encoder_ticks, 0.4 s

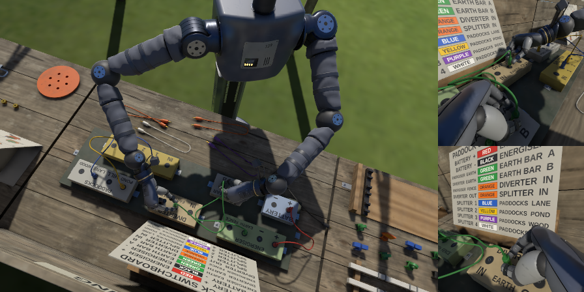R joints 7 73 -35 95 131 -8 -5, 532 -371 86, 30 71 -64, 94 -35 6, 2, tips 17 35 124, 16 59 126, 7 46 62, -10 43 56, -22 42 50. L joints 64 4 -85 59 115 -48 -14, 485 -170 84, -56 -32 -76, -50 87 0, 3, tips 17 -33 124, 17 -56 126, 6 -45 63, -10 -43 56, -22 -41 51. Torso joints 792. Base. Camera 765 -330 1081, -41 16 -90, 19 98 9
2128,2880,1651,3124,3542,1953,1987,2,17,35,124,16,59,126,7,46,62,-10,43,56,-22,42,50,2773,2096,1083,2718,3352,1496,1891,3,17,-33,124,17,-56,126,6,-45,63,-10,-43,56,-22,-41,51,792,0,0,2048

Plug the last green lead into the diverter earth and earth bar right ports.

2124,2871,1654,3116,3540,1949,1980,0,17,55,117,20,38,118,7,46,62,-10,42,56,-21,41,51,2767,2093,1084,2709,3351,1495,1882,0,18,-55,116,20,-33,116,6,-45,63,-11,-43,56,-21,-41,52,792,0,0,2048
